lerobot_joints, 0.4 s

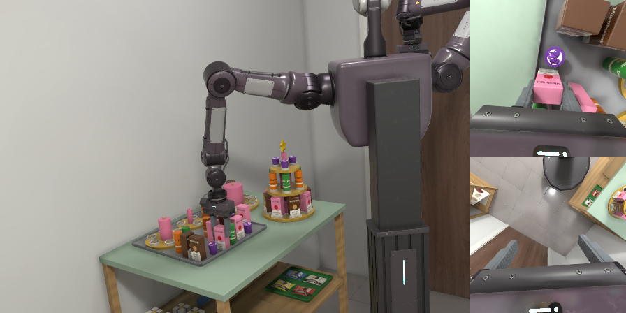R joints -5 144 36 116 -78 58 144, 375 -237 522, 0 0 -100, 0 100 0, 110. L joints 41 114 -111 107 -21 3 45, 90 562 65, 0 0 -100, 57 82 0, 43. Torso joints 838. Base. Camera -1534 467 730, 97 1 -23, -1 -99 -10
{"right_j1.pos": -5.3, "right_j2.pos": 144.1, "right_j3.pos": 36.4, "right_j4.pos": 116.1, "right_j5.pos": -78.1, "right_j6.pos": 57.6, "right_j7.pos": 144.1, "right_grip.pos": 100, "left_j1.pos": 40.9, "left_j2.pos": 114.4, "left_j3.pos": -111.4, "left_j4.pos": 106.5, "left_j5.pos": -21.0, "left_j6.pos": 2.7, "left_j7.pos": 44.9, "left_grip.pos": 39, "t1.pos": 837.7, "forward.pos": 0.0, "left.pos": 0.0, "turn_left.pos": 0.0}

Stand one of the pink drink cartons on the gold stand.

{"right_j1.pos": -5.3, "right_j2.pos": 144.1, "right_j3.pos": 36.4, "right_j4.pos": 116.1, "right_j5.pos": -78.1, "right_j6.pos": 57.6, "right_j7.pos": 144.1, "right_grip.pos": 100, "left_j1.pos": 40.7, "left_j2.pos": 115.5, "left_j3.pos": -110.9, "left_j4.pos": 107.5, "left_j5.pos": -21.1, "left_j6.pos": 2.4, "left_j7.pos": 44.7, "left_grip.pos": 36, "t1.pos": 837.7, "forward.pos": 0.0, "left.pos": -0.1, "turn_left.pos": 0.0}
